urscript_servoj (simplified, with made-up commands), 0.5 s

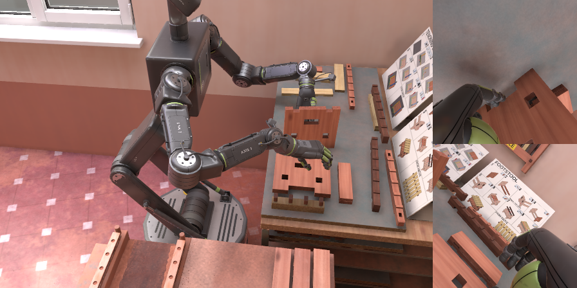R joints 61 72 -72 118 40 -38 47, 520 -264 940, 33 10 -94, 90 28 34, 37, tips 15 21 124, 21 73 126, 4 72 125, -12 73 121, -28 75 109. L joints 30 18 -18 89 74 -86 122, 507 34 900, 9 -100 2, 1 2 100, 96, tips 15 12 123, 24 -106 124, 6 -106 125, -10 -40 70, -21 -38 63. Torso joints 407. Base. Camera 419 -1382 1972, -16 74 -65, 98 17 -4
right: servoj([1.0634, 1.2624, -1.2485, 2.0520, 0.6937, -0.6687, 0.8277])
right: rq_move(157)
right: set_thumb([0.015, 0.021, 0.124])
right: set_index([0.021, 0.073, 0.126])
right: set_middle([0.004, 0.072, 0.125])
right: set_ring([-0.012, 0.073, 0.121])
right: set_little([-0.028, 0.075, 0.109])
left: servoj([0.5168, 0.3068, -0.3183, 1.5546, 1.2928, -1.4937, 2.1249])
left: rq_move(0)
left: set_thumb([0.015, 0.012, 0.123])
left: set_index([0.024, -0.106, 0.124])
left: set_middle([0.006, -0.106, 0.125])
left: set_ring([-0.010, -0.040, 0.070])
left: set_little([-0.021, -0.038, 0.063])
set_torso([0.407])
set_base([0.000, 0.000, 0.0000])

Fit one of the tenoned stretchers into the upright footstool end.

right: set_thumb([0.015, 0.020, 0.124])
right: set_middle([0.003, 0.073, 0.125])
left: servoj([0.6490, 0.3421, -0.3609, 1.4209, 1.3197, -1.6173, 2.0236])
left: rq_move(109)
left: set_thumb([0.015, -0.016, 0.124])
left: set_index([0.024, -0.082, 0.125])
left: set_middle([0.006, -0.083, 0.125])
left: set_ring([-0.010, -0.041, 0.066])
left: set_little([-0.021, -0.039, 0.060])
set_base([0.000, 0.000, -0.0004])
